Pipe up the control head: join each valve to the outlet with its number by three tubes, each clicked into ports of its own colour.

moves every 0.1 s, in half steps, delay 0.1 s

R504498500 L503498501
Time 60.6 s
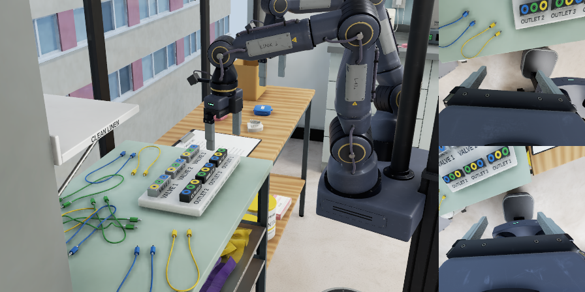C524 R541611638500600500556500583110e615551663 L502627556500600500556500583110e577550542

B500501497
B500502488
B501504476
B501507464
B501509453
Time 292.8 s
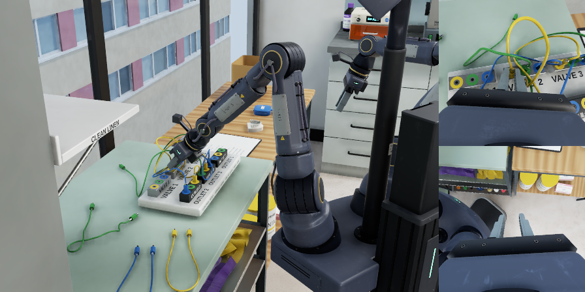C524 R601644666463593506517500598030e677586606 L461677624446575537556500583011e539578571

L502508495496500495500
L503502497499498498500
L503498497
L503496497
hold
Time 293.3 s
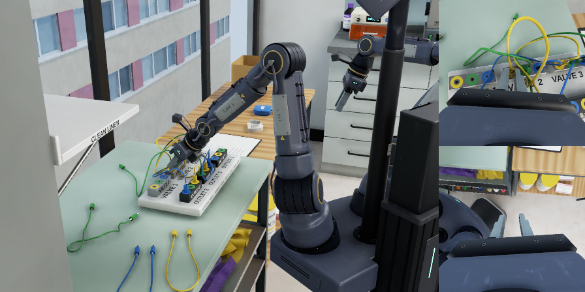C524 R600644666463593506517500598030e677586606 L461677624446576537556500583011e540578571

hold
L501498497500500500500
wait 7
L501498497500500500510
hold
hold
hold
hold
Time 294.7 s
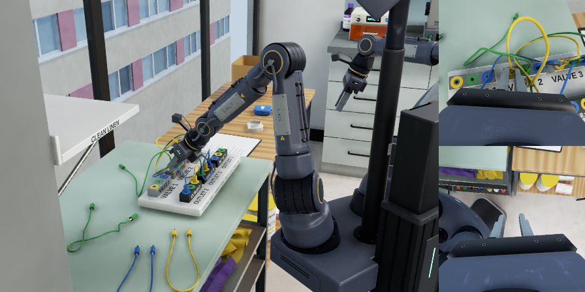C524 R600644666463593506517500598030e677586606 L461677624446576537556500583011e540578571

hold
L503494497
L513474490
L524452484
L530436479
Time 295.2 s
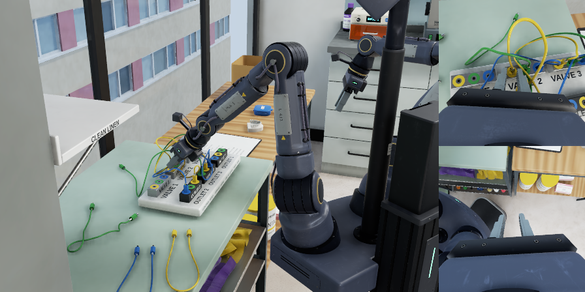C524 R600644666463593506517500598030e677586606 L462674623446576536556500583021e543577570

L533426475
L533422475
L526424480502498499500
L508438494508490494500
L486454508515480489507
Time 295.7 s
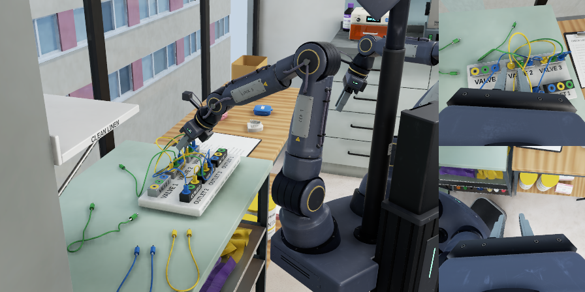C524 R601644666463593506517500598030e677586606 L470655617446576537555499583021e561575558

L464472524524468484500
L453486533531462481500
L449494534534458477500
L450496532535456475500
L454498530536454476500
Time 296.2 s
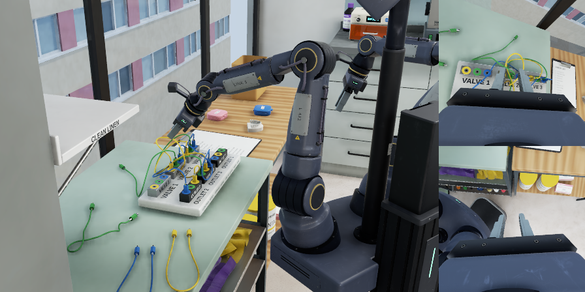C524 R601644666463593506517500598030e677586606 L461648624447576539526472592028e557576566

L458500528536454476500
L458502528537454474500
L460502528537456474500
L461504527537456474500
L464506524535456475500
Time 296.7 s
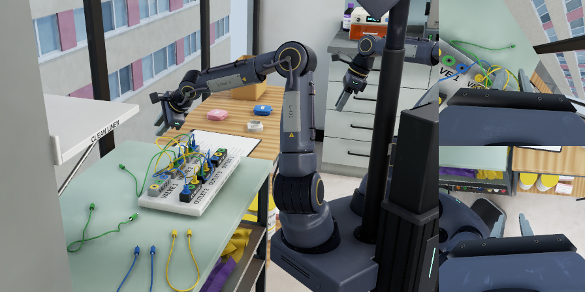C524 R601644666463593506517500598030e677586606 L449649632448575541476441577028e548581580

L464510524536454472500
L464514524536456472500e474528546
L464518524536456472500e473530544
L466520523536454472500
L467522520536454472500
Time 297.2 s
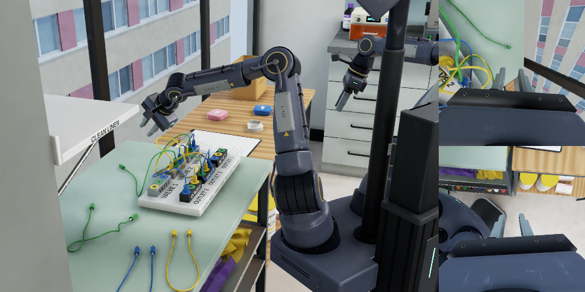C524 R600644666463593506517500598030e677586606 L439652640450574544435434537028e541588592

L467524520536454472500
L469528519533456471500
L472534520533458471500
L473538518535456470500
L472542516535456470500
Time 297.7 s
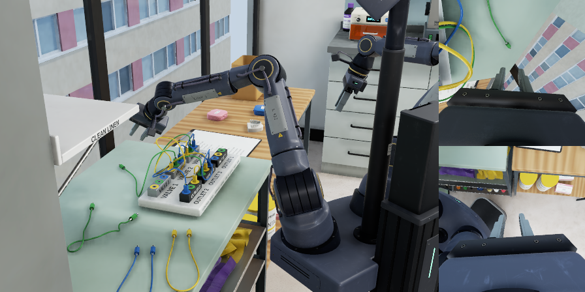C524 R600644666463593506517500598030e677586606 L430660646451573547414452484028e532596600

L475548517533456471500
L475550517532458472500
L475552517530462472500e467540525
L476552514527468476500e468540522
L479544513517478484500
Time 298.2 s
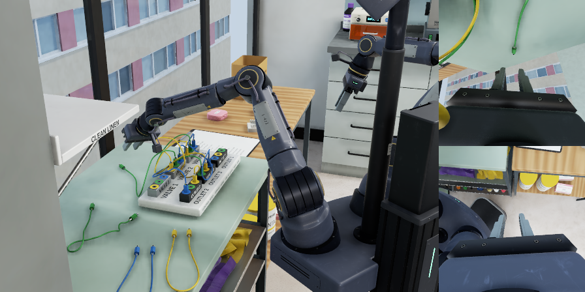C524 R600644666463593506517500598030e677586606 L423674651452572549421489440028e523605607

L484534509510488492500
L493516505
L498506501
hold
hold
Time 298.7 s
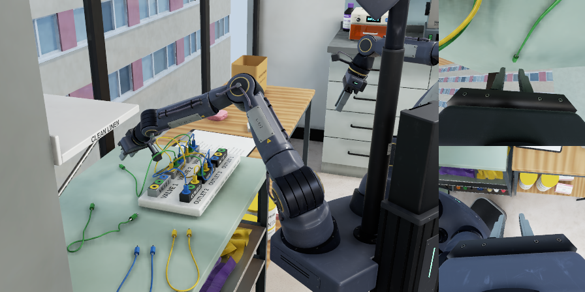C524 R600644666463593506517500598030e677586606 L419682654452572551428500431028e519611609

hold
L492510501500504500500
L483524505500510500500
L481534506500514500500
L484534504500514500500
